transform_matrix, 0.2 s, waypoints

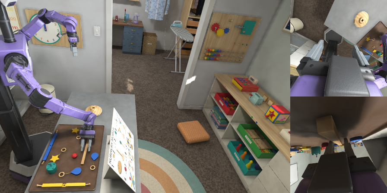R 345 -642 25, -32 -70 -64, 91 -41 -1, 34. L 418 -50 453, 0 0 -100, 0 -100 0, 94. Base. Camera 230 -1433 992, 45 70 -56, 88 -47 12
right matrix: 0.262 0.910 -0.320 0.345 0.587 -0.414 -0.695 -0.642 -0.766 -0.006 -0.643 0.025; gripper: 0.034
left matrix: 1.000 0.001 0.001 0.418 0.001 -1.000 -0.001 -0.050 0.001 0.001 -1.000 0.453; gripper: 0.094
base: 0.000 0.000 0.000

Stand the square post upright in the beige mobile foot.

right matrix: 0.258 0.910 -0.324 0.346 0.582 -0.414 -0.700 -0.643 -0.771 -0.007 -0.636 0.025; gripper: 0.000
left matrix: 1.000 0.001 0.001 0.418 0.001 -1.000 -0.002 -0.050 0.001 0.002 -1.000 0.453
